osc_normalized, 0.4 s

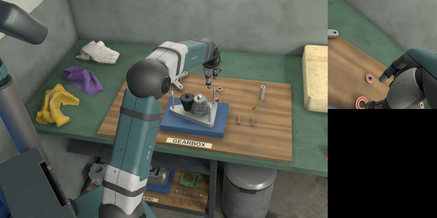R 615 322 118, 0 0 -100, 87 49 0, 27, tips 15 17 124, 15 75 125, 6 44 74. Base. Camera -69 -478 930, 37 64 -67, 83 -55 -7

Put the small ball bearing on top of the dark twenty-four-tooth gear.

[0.346, 0.174, -0.330, 0.004, 0.005, -0.015, 0.55, 0.000, -0.012, 0.005, -0.006, 0.023, 0.005, 0.006, 0.000, 0.012, 0.000, 0.000, 0.000]
